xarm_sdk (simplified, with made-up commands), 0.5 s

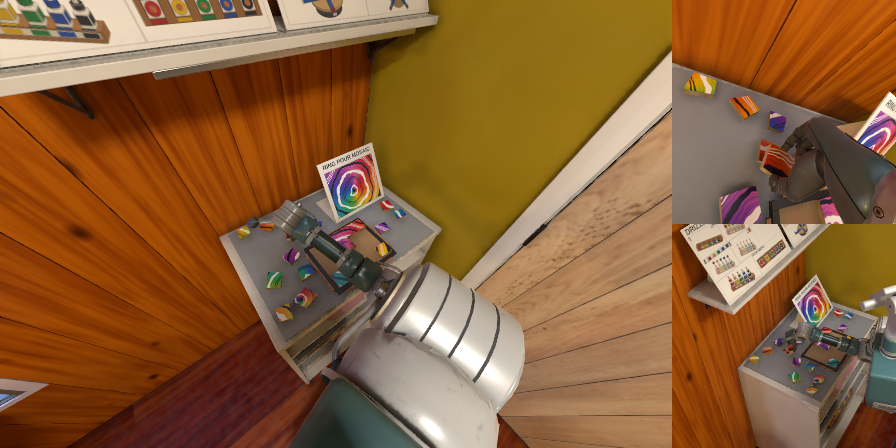R 524 -373 932, 2 -1 -100, 71 -70 2, 24, tips 15 19 124, 15 72 125, 7 44 63, -10 42 56, -22 41 51. Base. Head -53 49. Camera 100 -67 1557, 39 -52 -76, -80 -60 0
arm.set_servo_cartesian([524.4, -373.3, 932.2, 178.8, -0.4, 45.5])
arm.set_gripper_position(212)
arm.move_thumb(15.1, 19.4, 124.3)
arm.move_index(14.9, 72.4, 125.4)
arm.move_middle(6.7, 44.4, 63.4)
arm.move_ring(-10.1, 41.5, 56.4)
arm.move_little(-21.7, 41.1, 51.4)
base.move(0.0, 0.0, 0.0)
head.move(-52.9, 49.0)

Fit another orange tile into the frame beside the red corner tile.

arm.set_servo_cartesian([415.7, -476.1, 931.6, 178.7, 0.2, 11.7])
arm.set_gripper_position(84)
arm.move_thumb(15.9, 28.2, 122.6)
arm.move_index(15.8, 64.1, 124.0)
arm.move_middle(6.7, 45.4, 62.4)
arm.move_ring(-10.1, 43.5, 55.4)
arm.move_little(-21.7, 42.1, 50.4)
base.move(-0.1, 0.0, 0.0)
head.move(-52.9, 48.9)
